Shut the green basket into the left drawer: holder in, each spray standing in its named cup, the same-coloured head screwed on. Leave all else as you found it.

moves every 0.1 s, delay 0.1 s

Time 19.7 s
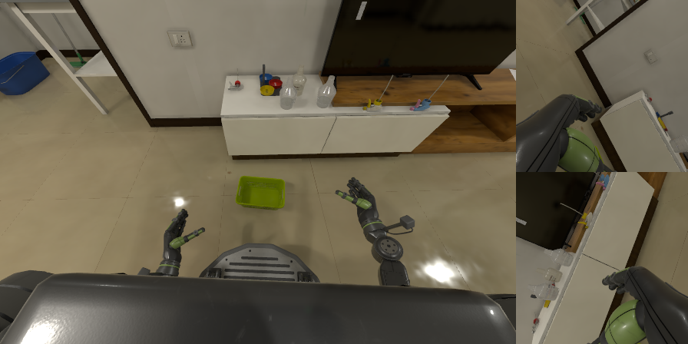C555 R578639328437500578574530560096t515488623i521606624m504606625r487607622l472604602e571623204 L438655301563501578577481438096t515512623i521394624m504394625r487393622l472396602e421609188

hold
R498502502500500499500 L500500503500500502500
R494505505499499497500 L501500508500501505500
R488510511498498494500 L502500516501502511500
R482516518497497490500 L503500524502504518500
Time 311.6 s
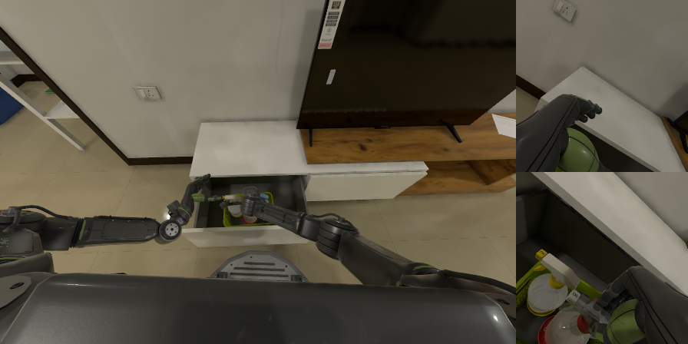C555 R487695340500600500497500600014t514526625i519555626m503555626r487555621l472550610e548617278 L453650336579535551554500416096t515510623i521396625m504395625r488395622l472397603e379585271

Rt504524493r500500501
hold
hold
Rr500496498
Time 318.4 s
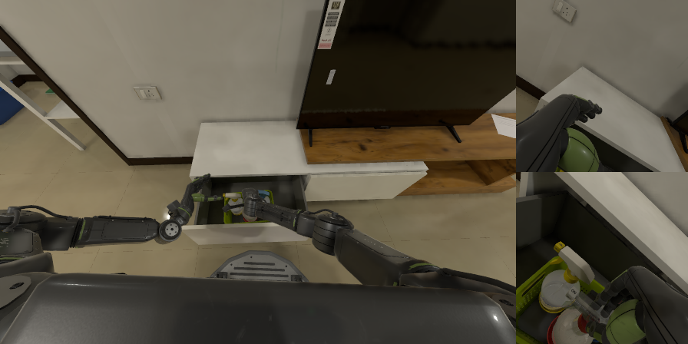C555 R487700342498600501485499599014t518525624i522555626m503552624r488550621l472550610e548614281 L456649336579534551555500416096t515510623i521396625m504395625r488395622l472397603e382584271

hold
hold
hold
hold
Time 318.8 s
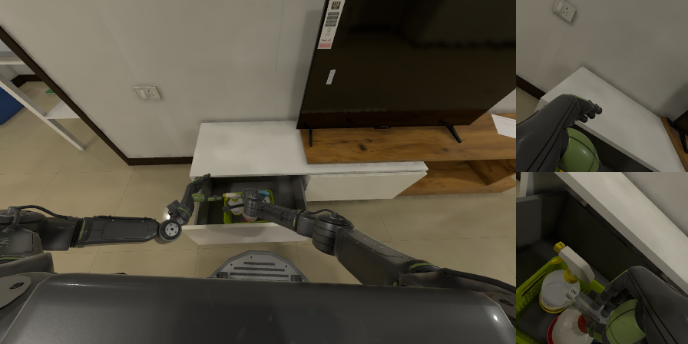C555 R487700342498600501485499599014t518525624i522555626m503552624r488550621l472550610e548614281 L456649336579534551555500416096t515510623i521396625m504395625r488395622l472397603e382584271

hold
hold
hold
hold
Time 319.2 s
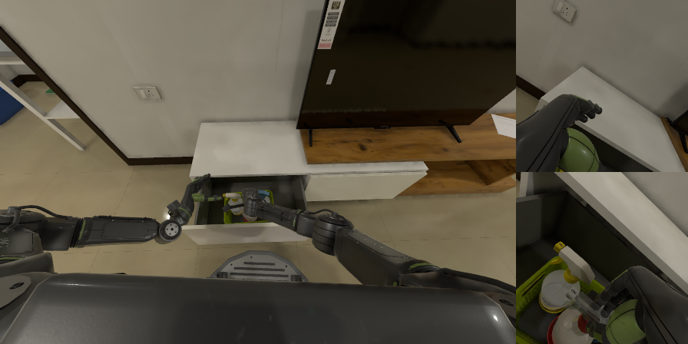C555 R487700342498600501485499599014t518525624i522555626m503552624r488550621l472550610e548614281 L456649336579534551555500416096t515510623i521396625m504395625r488395622l472397603e382584271

hold
hold
hold
hold
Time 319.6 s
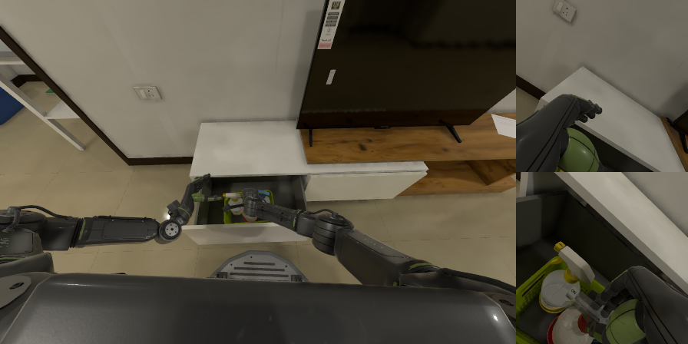C555 R488700342498600501485499599014t518525624i522555626m503552624r488550621l472550610e548614281 L456649336579534551555500416096t515510623i521396625m504395625r488395622l472397603e382584271

hold
hold
hold
hold
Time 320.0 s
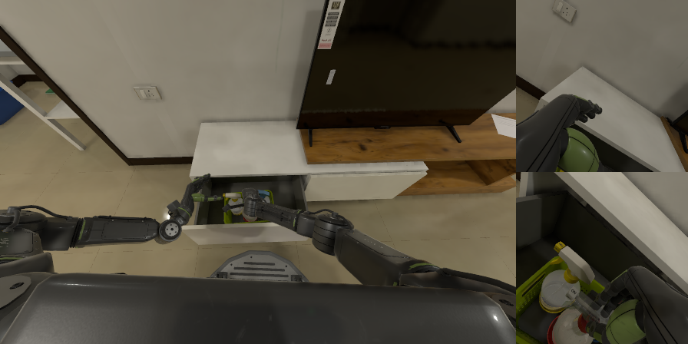C555 R488700342498600501485499599014t518525624i522555626m503552624r488550621l472550610e548614281 L456649336579534551555500416096t515510623i521396625m504395625r488395622l472397603e382584271

hold
hold
hold
hold
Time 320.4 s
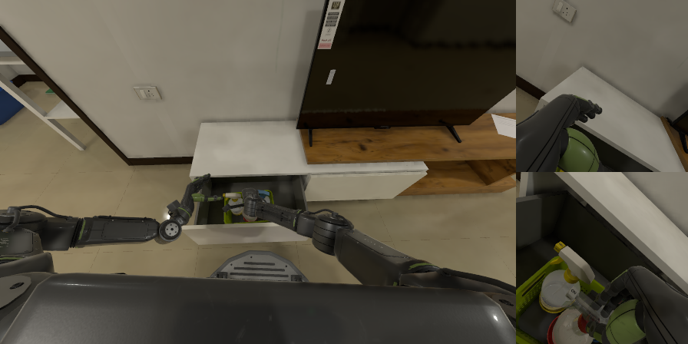C555 R488700342498600501485499599014t518525624i522555626m503552624r488550621l472550610e548614281 L456649336579534551555500416096t515510623i521396625m504395625r488395622l472397603e382584271

hold
hold
hold
hold
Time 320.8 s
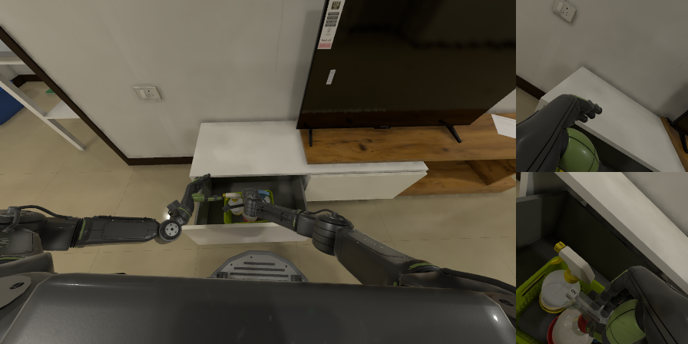C555 R488700342498600501485499599014t518525624i522555626m503552624r488550621l472550610e548614281 L456649336579534551555500416096t515510623i521396625m504395625r488395622l472397603e382584271

hold
hold
hold
hold
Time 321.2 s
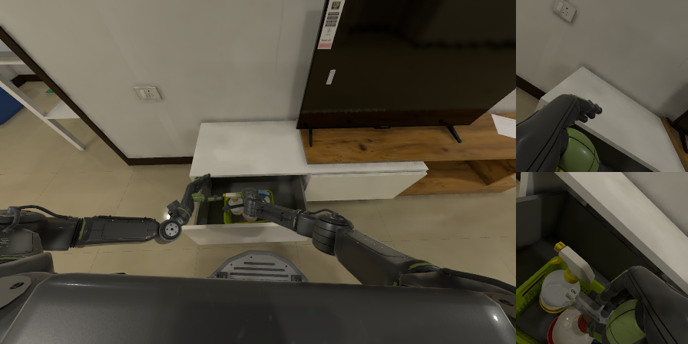C555 R488700342498600501485499599014t518525624i522555626m503552624r488550621l472550610e548614281 L456649336579534551555500416096t515510623i521396625m504395625r488395622l472397603e382584271

hold
hold
hold
hold
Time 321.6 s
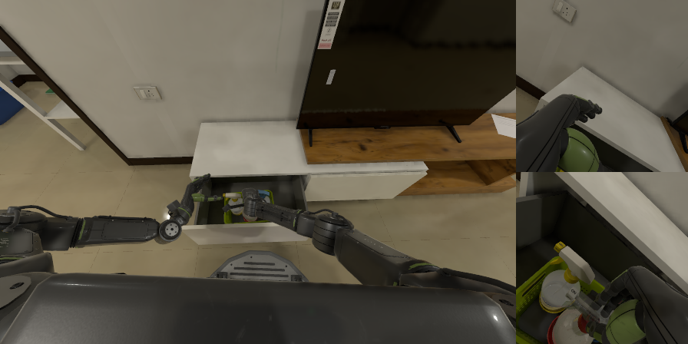C555 R488700342498600501485499599014t518525624i522555626m503552624r488550621l472550610e548614281 L456649336579534551555500416096t515510623i521396625m504395625r488395622l472397603e382584271

hold
hold
hold
hold
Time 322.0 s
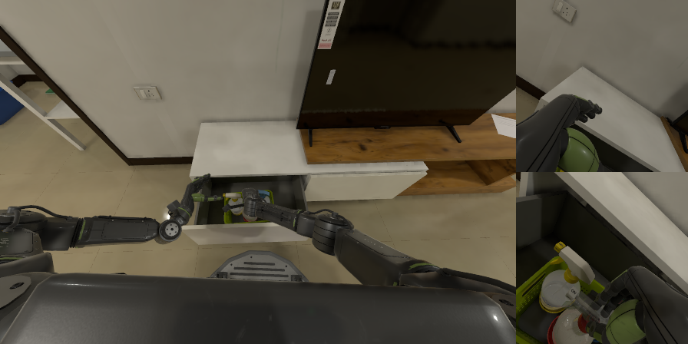C555 R488700342498600501485499599014t518525624i522555626m503552624r488550621l472550610e548614281 L456649336579534551555500416096t515510623i521396625m504395625r488395622l472397603e382584271

hold
hold
hold
hold
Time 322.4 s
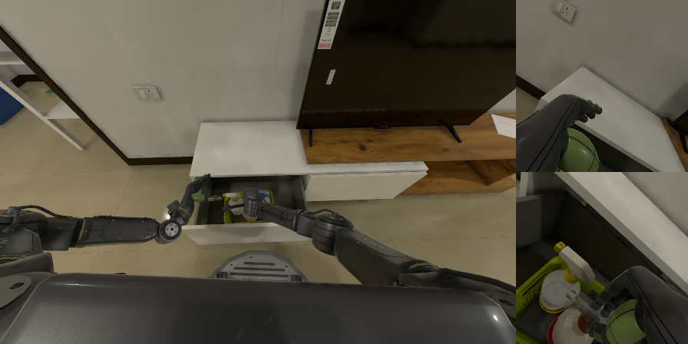C555 R488700342498600501485499599014t518525624i522555626m503552624r488550621l472550610e548614281 L456649336579534551555500416096t515510623i521396625m504395625r488395622l472397603e382584271

hold
hold
R509510499
R509509499
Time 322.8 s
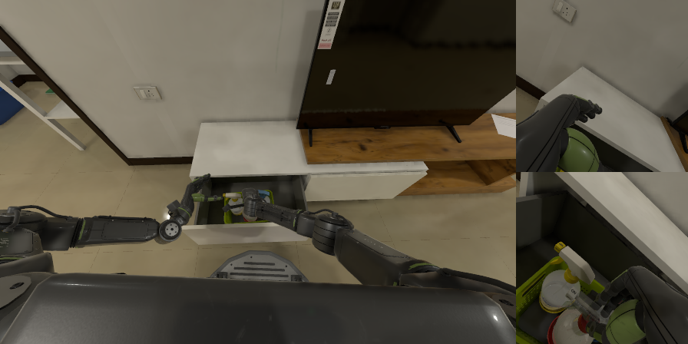C555 R488700342498600501485499599014t518525624i522555626m503552624r488550621l472550610e548614281 L456649336579534551555500416096t515510623i521396625m504395625r488395622l472397603e382584271

R508506499
R507504499
R504501500
R502498500
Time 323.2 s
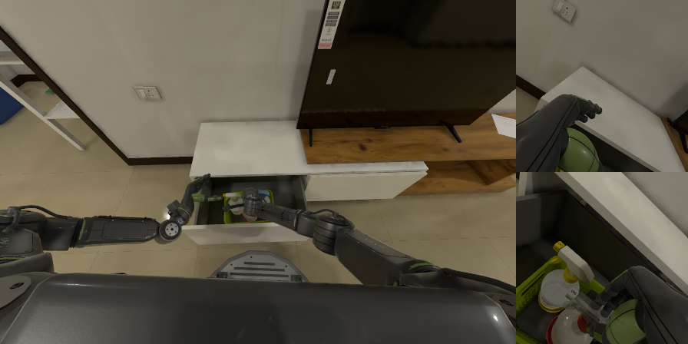C555 R488700341499600500486500599014t517525624i522555626m503553625r488551621l472550610e549614281 L456649336579534551555500416096t515510623i521396625m504395625r488395622l472397603e382584271

R501496500500500499500
R499494500t502526492r500497498
R498494500
R499495500
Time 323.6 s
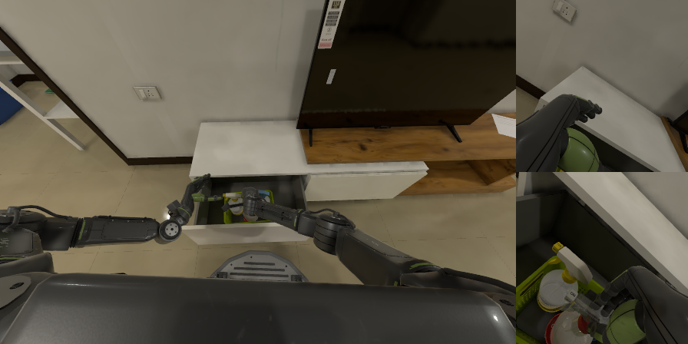C555 R485699341500600500486500599014t516525624i522555626m503554625r488552621l472550610e546615280 L453650336579535551554500416096t515510623i521396625m504395625r488395622l472397603e379585271

hold
hold
hold
hold
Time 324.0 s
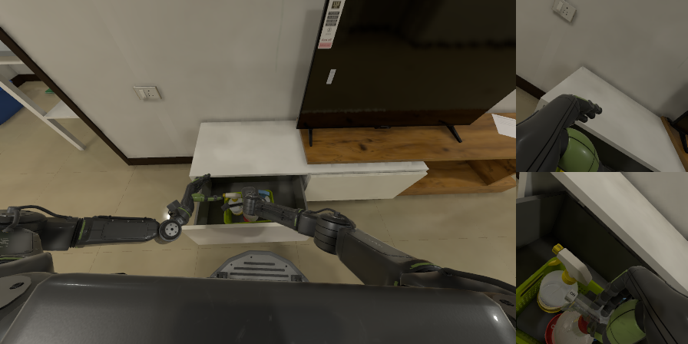C555 R485699341500600500486500599014t516525624i522555626m503554625r487552621l472550610e546615281 L453650336579535551554500416096t515510623i521396625m504395625r488395622l472397603e379585271

hold
Rt503526492m501494497r501498499
hold
hold
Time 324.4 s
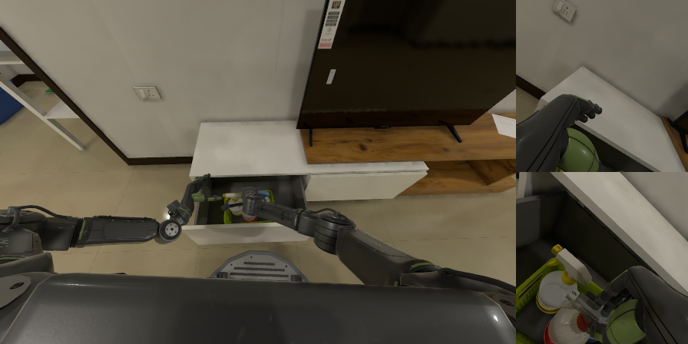C555 R485699342500600500486500599014t517526625i522556626m504553625r488551621l472550610e546615281 L453650336579535551554500416096t515510623i521396625m504395625r488395622l472397603e379585271

hold
hold
Rt503526492r500499500
hold
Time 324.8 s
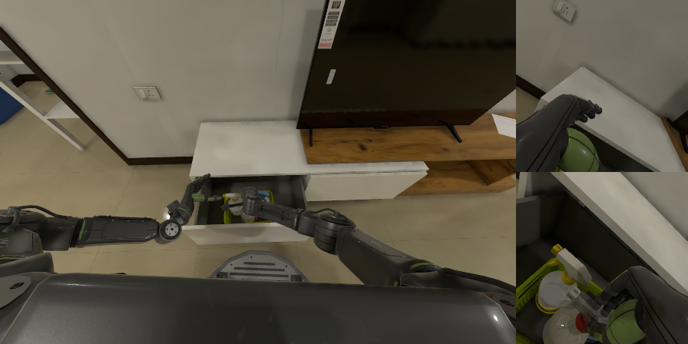C555 R485699341500600500486500599014t517526624i522556626m504554625r488551621l472550610e546615281 L453650336579535551554500416096t515510623i521396625m504395625r488395622l472397603e379585271

hold
hold
hold
hold
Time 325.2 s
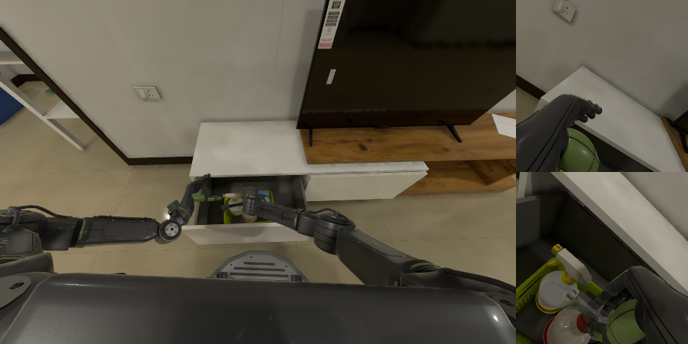C555 R485699341500600500486500599014t517526625i522556627m504554625r488552621l472550610e546615281 L453650336579535551554500416096t515510623i521396625m504395625r488395622l472397603e379585271

hold
hold
hold
hold
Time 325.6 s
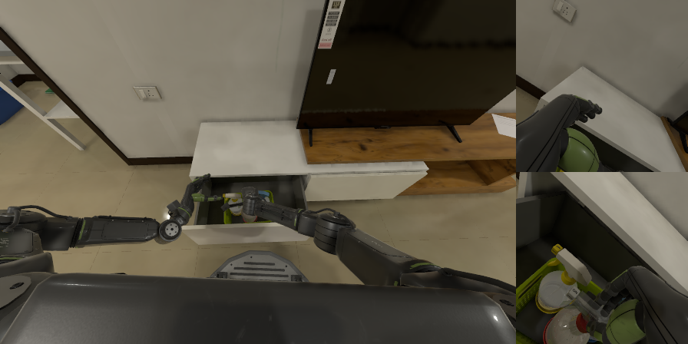C555 R485699341500600500486500599014t517526625i522556627m504554625r488552621l472550610e546615281 L453650336579535551554500416096t515510623i521396625m504395625r488395622l472397603e379585271

hold
hold
hold
hold
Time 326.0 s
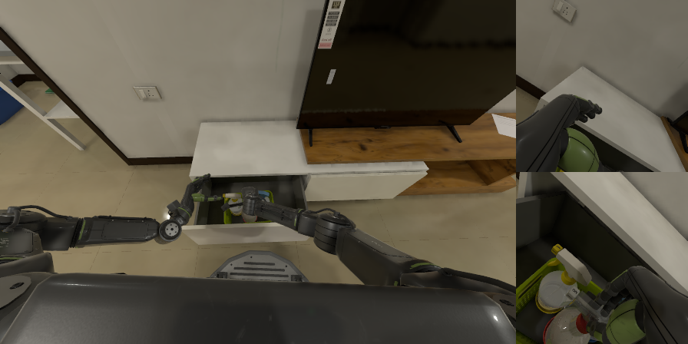C555 R485699341500600500486500599014t517526625i522556627m504554625r488552621l472550610e546615281 L453650336579535551554500416096t515510623i521396625m504395625r488395622l472397603e379585271

Rt504525492i498483493m501493496
hold
hold
hold
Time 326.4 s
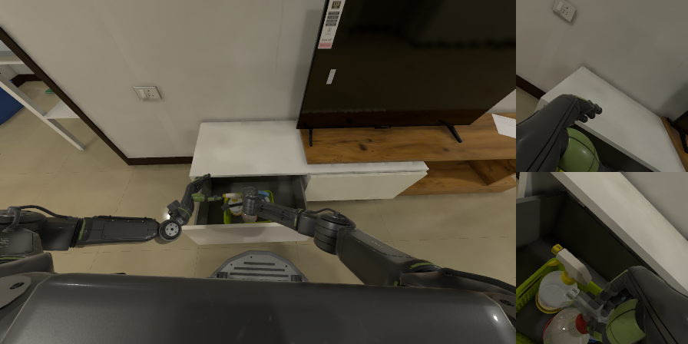C555 R485699341500600500486500599014t518526625i523556627m505553625r488551621l472550610e546615281 L453650336579535551554500416096t515510623i521396625m504395625r488395622l472397603e379585271

hold
hold
hold
hold
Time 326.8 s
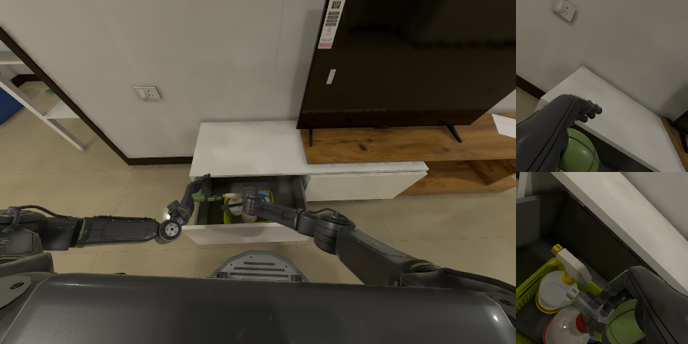C555 R485699341500600500486500599014t518526625i523556627m505553625r488551621l472550610e546615281 L453650336579535551554500416096t515510623i521396625m504395625r488395622l472397603e379585271

hold
hold
hold
hold
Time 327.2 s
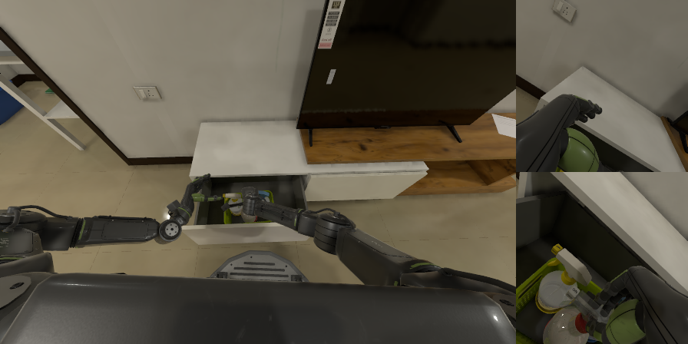C555 R485699341500600500486500599014t518526625i523556627m505553624r488551621l472550610e546615281 L453650336579535551554500416096t515510623i521396625m504395625r488395622l472397603e379585271

hold
hold
hold
hold
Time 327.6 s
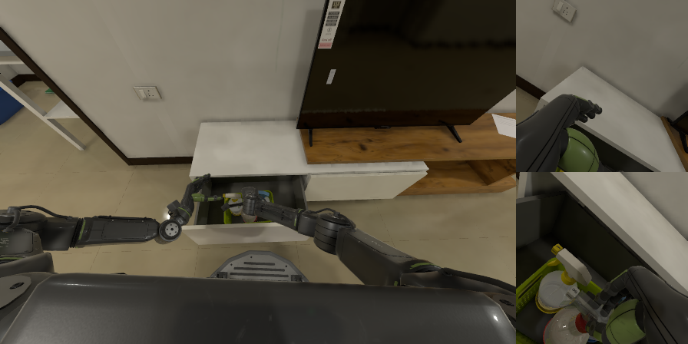C555 R485699341500600500486500599014t518526625i523556627m505553624r488551621l472550610e546615281 L453650336579535551554500416096t515510623i521396625m504395625r488395622l472397603e379585271

hold
hold
hold
hold
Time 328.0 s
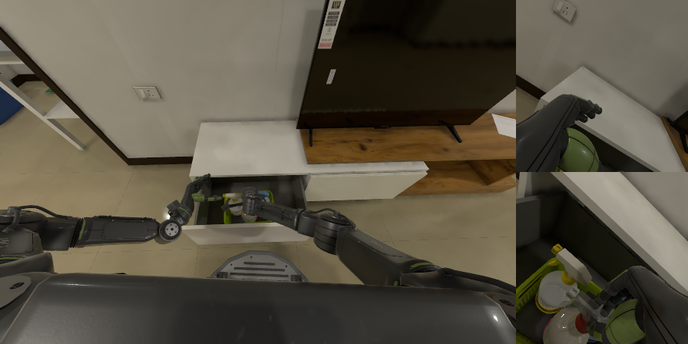C555 R485699341500600500486500599014t518526625i523556627m505553624r488551621l472550610e546615281 L453650336579535551554500416096t515510623i521396625m504395625r488395622l472397603e379585271

hold
hold
hold
hold
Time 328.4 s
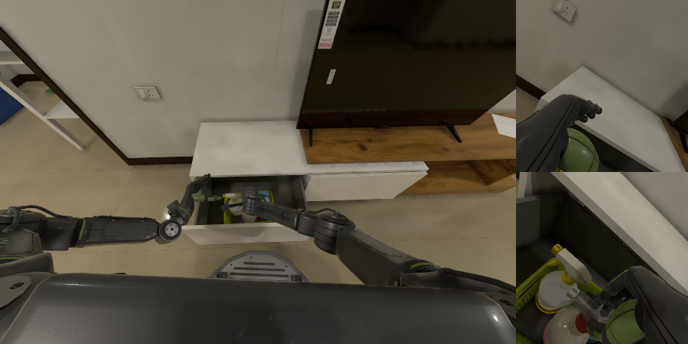C555 R485699341500600500486500599014t518526625i523556627m505553624r488551621l472550610e546615281 L453650336579535551554500416096t515510623i521396625m504395625r488395622l472397603e379585271

hold
hold
hold
hold
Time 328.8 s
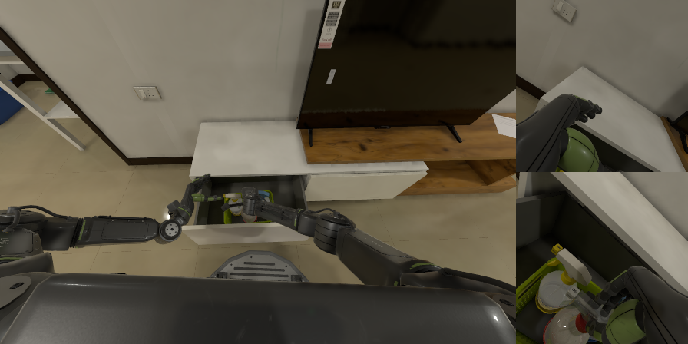C555 R485699341500600500486500599014t518526625i523556627m505553624r488551621l472550610e546615281 L453650336579535551554500416096t515510623i521396625m504395625r488395622l472397603e379585271

hold
Rt504526492i496482492
hold
R501498501
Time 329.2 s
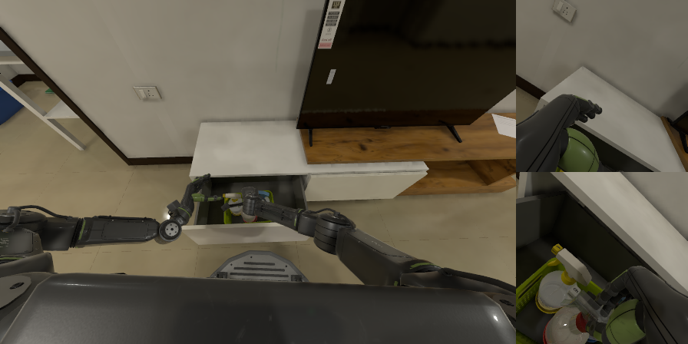C555 R485699341500600500486500599014t519526625i520557627m505553624r488551621l472550610e546615281 L453650336579535551554500416096t515510623i521396625m504395625r488395622l472397603e379585271

R502498502
R502499502t500524493i502482493
R501500501
R501502501
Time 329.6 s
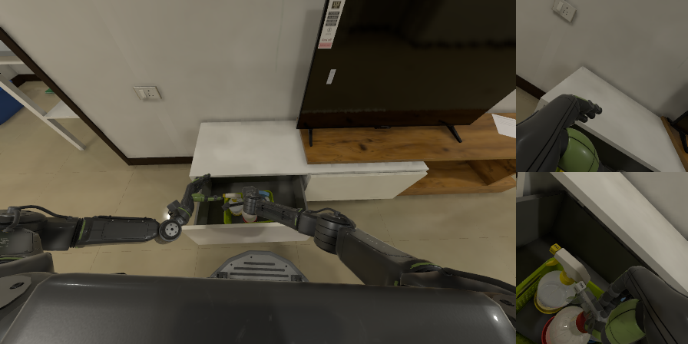C555 R485699342500600500486500599013t521527625i518557626m505552624r488550621l472550610e546614281 L453650336579535551554500416096t515510623i521396625m504395625r488395622l472397603e379585271

R501503501t499525492i502481493m500496498
R501505500
R500506500
R501506500
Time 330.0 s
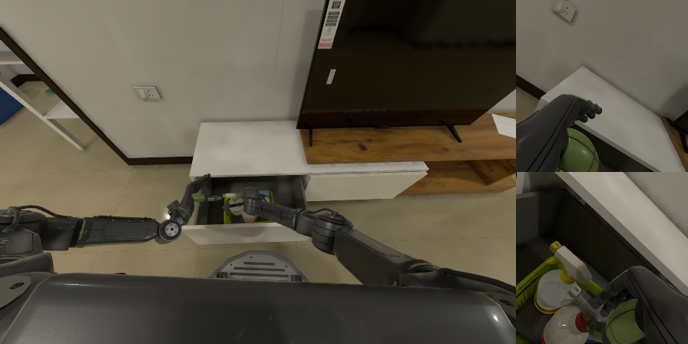C555 R486701342500600500486500599014t519526625i524557627m504554625r488551621l472550610e545615281 L453650336579535551554500416096t515510623i521396625m504395625r488395622l472397603e379585271

R501504499
R502504498
R504505498
hold
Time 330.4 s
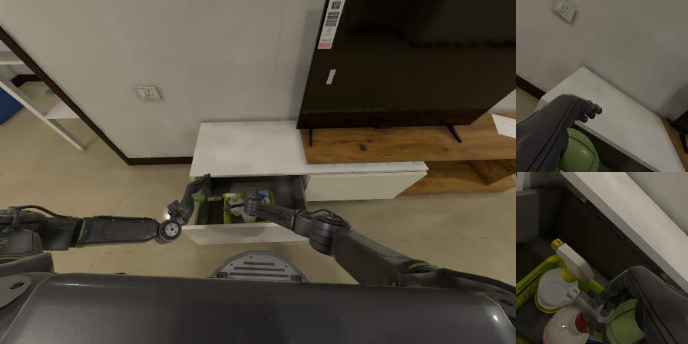C555 R486703343499600500486499599014t518526625i524556627m504553624r488551621l472550610e543615280 L453650336579534551554500416096t515510623i521396625m504395625r488395622l472397603e379585272

R504505499
hold
hold
hold
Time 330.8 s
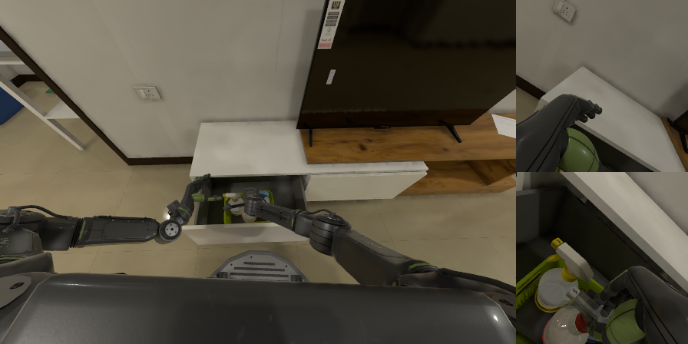C555 R489702343499600500486499599014t518526625i524555627m504553624r488551621l472550610e546614280 L456649335579534551555500416096t515510623i521396625m504395625r488395622l472397603e382584271

hold
hold
hold
hold
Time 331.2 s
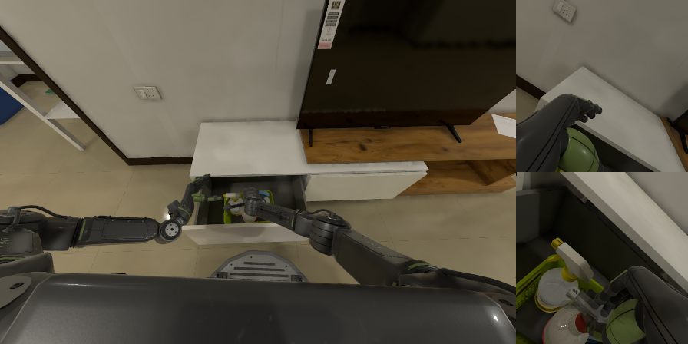C555 R489702343499600500486500599014t518526625i524555627m504553624r488551621l472550610e547614280 L456649335579534551555500416096t515510623i521396625m504395625r488395622l472397603e382584271

hold
hold
hold
hold
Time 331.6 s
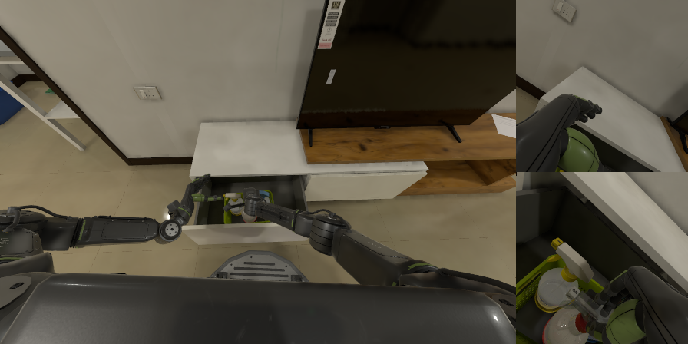C555 R489702343499600500486500599014t518526625i524555627m504553624r488551621l472550610e547614280 L456649335579534551555500416096t515510623i521396625m504395625r488395622l472397603e382584271

Rt502517495i497488495m500496498
R503505498t500504499i499497499m500499499
Rt500499500i500502500m500502500r500502500l500502500
Rt500498500i501505500m500504500r500504500l500504500
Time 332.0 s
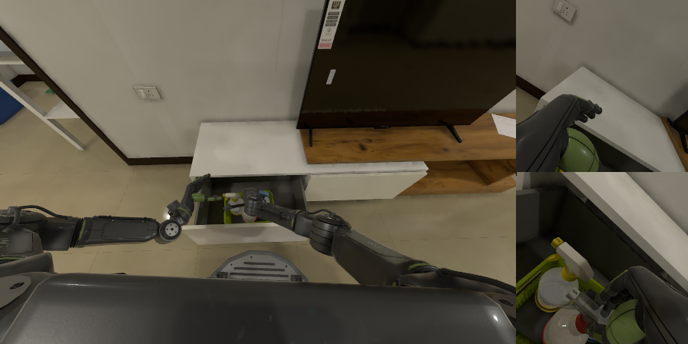C555 R489702342499600500486500599016t517523625i523555626m504553624r488551621l472550610e546614280 L456649335579534551555500416096t515510623i521396625m504395625r488395622l472397603e382584271

Rt500496500i501509500m500510501r500510500l500507500
Rt499486499i500525499m500520501r500519501l500526500
Rt498486499i499518499
Rt498495500i497511499m500513501l501518499
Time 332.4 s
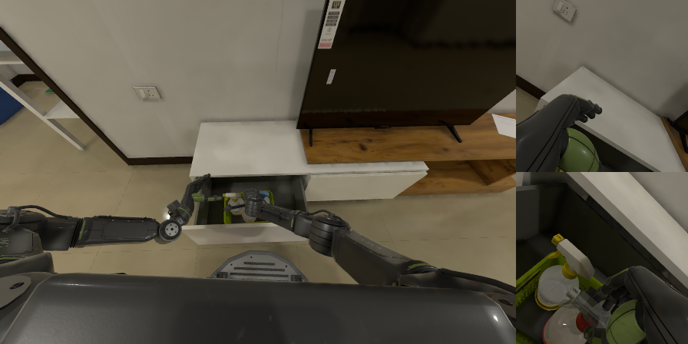C555 R486704342500600500486500599040t517515625i524572626m504568625r488565621l471567610e543615280 L453650336579535551554500416096t515510623i521396625m504395625r488395622l472397603e379585271

Rt499504500m500505500r499508500
Rt499507500i498499500
Rl500501500
R501498499r500502500
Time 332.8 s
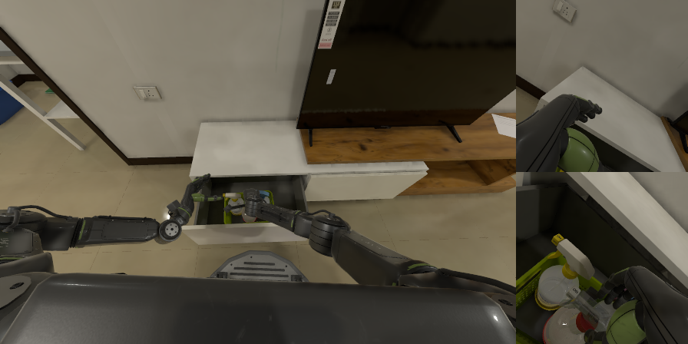C555 R486704342500600500486500599045t515516624i521577625m504576625r487576622l472578609e543615280 L453650336579535551554500416096t515510623i521396625m504395625r488395622l472397603e379585271

R501497499
R500496499
R500493498
R500488498
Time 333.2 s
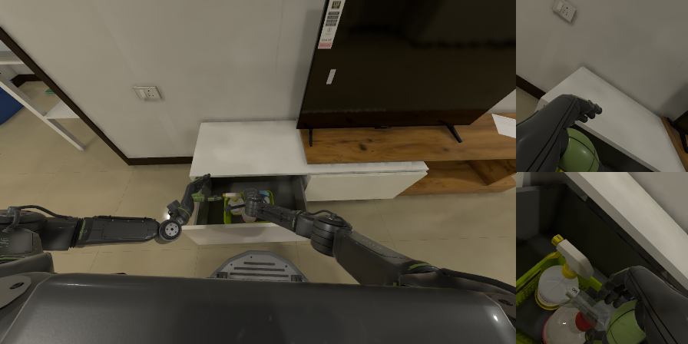C555 R486703342500600500486500599044t515517624i521576625m504576625r487577622l472579609e544615280 L453650336579535551554500416096t515510623i521396625m504395625r488395622l472397603e379585271

R501482499e514497506
R501473500
R501465500
R501458500
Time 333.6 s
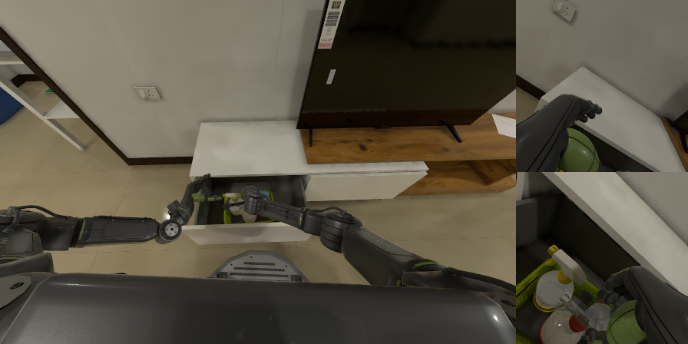C555 R487694341500600500486500599044t515517624i521576625m504576625r487577622l472579609e551614281 L453650336579535551554500416096t515510623i521396625m504395625r488395622l472397603e379585271

R503456498
R508460493501500500500e524493506
R515469486502501500500
R525481478504502500500
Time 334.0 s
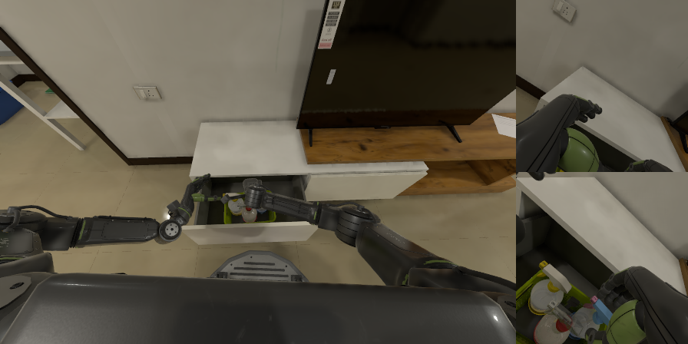C555 R489676339500600502487498599044t515517624i521576625m504576625r487577622l472579609e561612284 L453650336579534551554500416096t515510623i521396625m504395625r488395622l472397603e379585271

R532491472505502501500
R537499468506502501500
R539502466506502500500e540502473
R539503466506502500500e539499472
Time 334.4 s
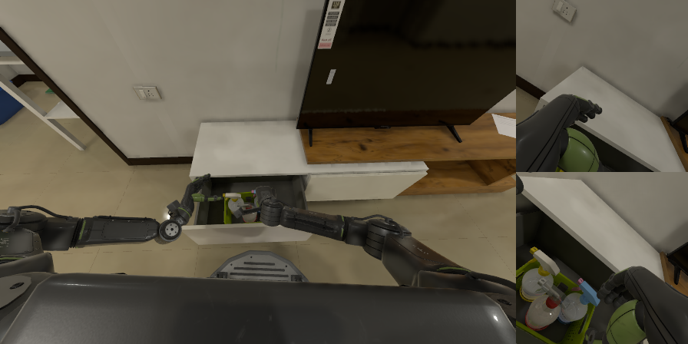C556 R507672328499599510489490599044t515517624i521576625m504576625r487577622l472579609e581613278 L457650336578534552555500416096t515510623i521396625m504395625r488395622l472397603e383584271

R540504465506502501500e538497469
R540503465506503501500e537495468
R540503466507503501500e534492468
R539503467507502500500
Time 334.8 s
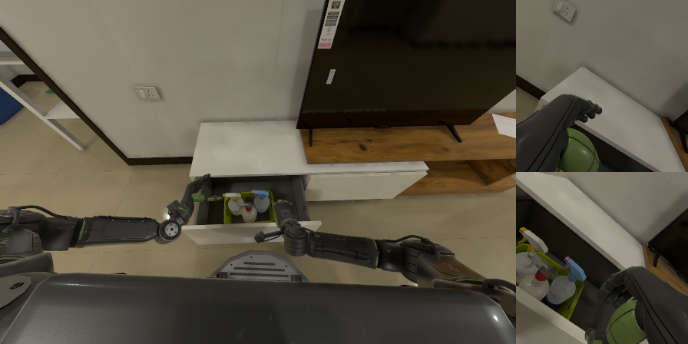C556 R524673314499598520493480598044t515517624i521576625m504576625r487577622l472579609e598611265 L457650336578535552555500416096t515510623i521396625m504395625r488395622l472397603e383584271

R538503467506502500500
R534502470505502501500
R529502475505502501500
R520501483
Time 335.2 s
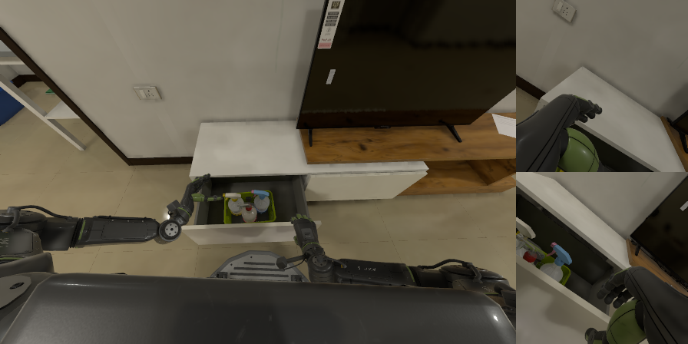C555 R539674301499596529496471596044t515517624i521576625m504576625r487577622l472579609e610606251 L456650337579535551554500416096t515510623i521396625m504395625r488395622l472397603e382584273

R512501490502501500500
R505501496
R502501499
hold
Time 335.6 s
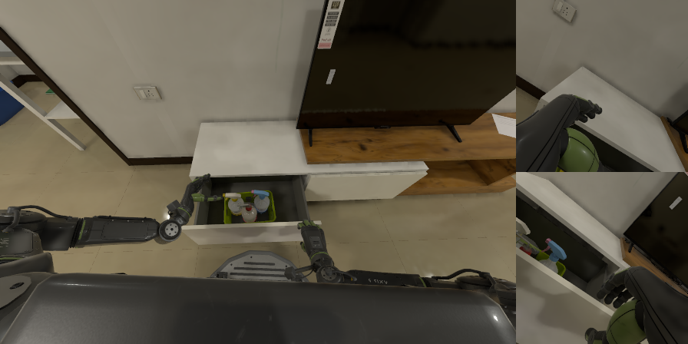C555 R544675297499595532498468595044t515517624i521576625m504576625r487577622l472579609e613604246 L456650337579535551554500416096t515510623i521396625m504395625r488395622l472397603e382584273

hold
hold
hold
R500500501
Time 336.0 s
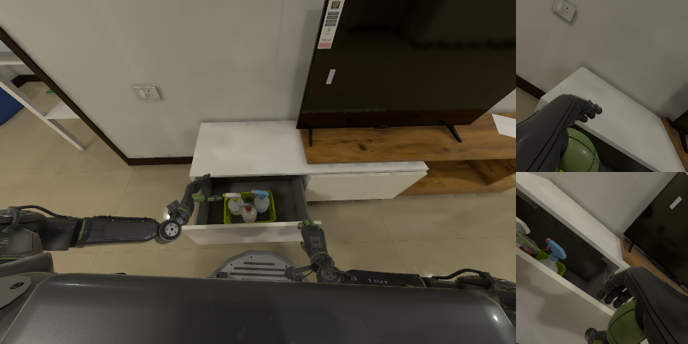C555 R544675297499595532498468595044t515517624i521576625m504576625r487577622l472579609e613604246 L456650337579535551554500416096t515510623i521396625m504395625r488395622l472397603e382584273

R500501501
hold
hold
hold
